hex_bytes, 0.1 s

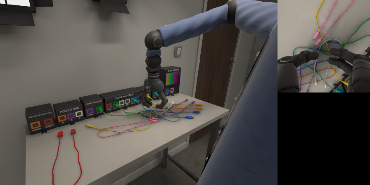R 84 356 777, 4 99 9, -85 -2 53, 27, tips 0 -25 158, 15 24 160, -15 24 160. Base. Camera 423, 0 33 95, 100 0 0

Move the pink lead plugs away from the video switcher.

88E7978488208018F0D1C800800800800800800800800800800800800
